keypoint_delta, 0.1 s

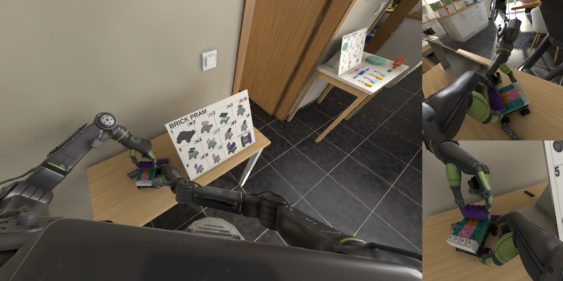R -244 632 250, -73 68 -1, -2 0 100, 51, tips 17 3 124, 16 94 126, 7 44 67, -10 41 59, -21 41 54. L -287 560 285, 0 94 -34, -100 -1 -2, 38, tips 15 -11 124, 15 -84 126, 6 -45 63, -10 -43 56, -22 -42 51. Base. Camera 1424, 0 81 59, 100 0 0

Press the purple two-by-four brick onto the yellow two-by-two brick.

R500505500502501514502502484t497506500i499492501m500500500r500500500l500500500 L495501500516500500485500500t502467493i503533493r500500500l500500500 B500500500
